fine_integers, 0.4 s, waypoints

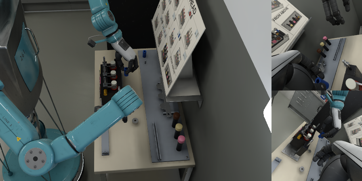R 485 -234 223, 0 0 -100, 19 98 0, 53, tips 15 12 124, 24 81 125, 6 81 125. L 501 -11 201, 0 0 -100, -83 56 0, 9, tips 15 -33 124, 24 -55 126, 6 -58 125. Base. Camera 447 -846 1075, 7 64 -77, 100 -9 2
48484,-23359,22295,-2960,-31247,1,5339,1470,1241,12421,2421,8065,12519,640,8093,12510,50065,-1099,20126,14665,-27755,23,900,1522,-3271,12399,2381,-5495,12565,622,-5845,12493,0,0,0

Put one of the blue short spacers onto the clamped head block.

48470,-23365,22244,-2957,-31246,-3,5368,1478,1214,12420,2418,8088,12520,635,8101,12506,46703,-7862,22956,15885,-27073,26,0,1572,-4266,12102,2238,-4895,12355,661,-5445,12327,16,-3,0
